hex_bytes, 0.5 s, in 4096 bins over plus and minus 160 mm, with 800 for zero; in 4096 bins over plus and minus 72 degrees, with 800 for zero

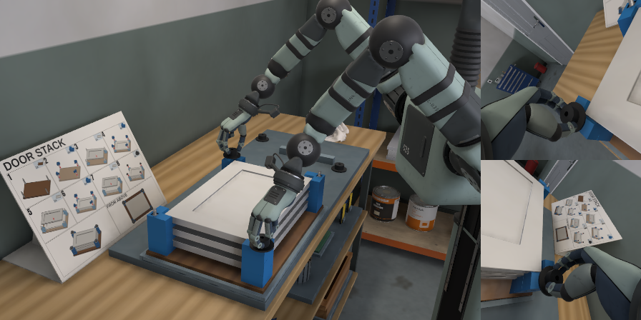R -5 556 1332, 0 100 0, -91 0 -42, 24, tips 13 21 104, 20 56 105, 5 60 105, -8 34 49. L 67 560 863, 0 100 0, 68 0 74, 25, tips 15 -20 104, 20 -59 105, 5 -56 105, -9 -35 49. Base. Camera 716, 1 41 91, 100 -3 0

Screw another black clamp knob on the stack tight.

8118107FD7F1807DE6E057F27A381B80A81080D80381B81180080D7F47FF80A8087F9804E1FE0D7F980D80180480F7FC80080E7F57FF7F07F2802802801
